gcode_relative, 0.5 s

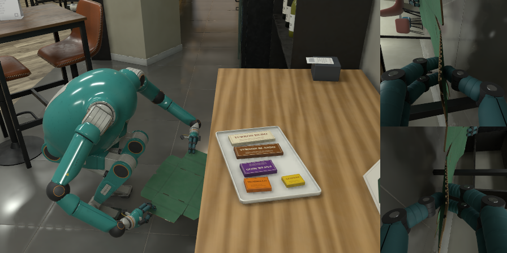R 355 -255 228, 41 87 -27, 13 24 96, 0, tips 0 -7 142, 12 10 145, -12 7 144. L 458 257 223, 6 -96 -27, -5 27 -96, 0, tips 0 6 142, 12 -10 145, -12 -8 144. Base. Camera 824 -1577 1487, -17 85 -50, 98 18 -3

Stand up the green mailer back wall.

T1 G91 G1 X10.1 Y-5.7 Z46.6 A2.2 B-5.2 C0.8 S0.0
T2 G91 G1 X5.2 Y-3.4 Z50.4 A-3.5 B-4.6 C0.8 S0.0
T2 M100 (index) 0.0 1.6 -0.7
T2 M100 (middle) 0.0 1.3 -0.1
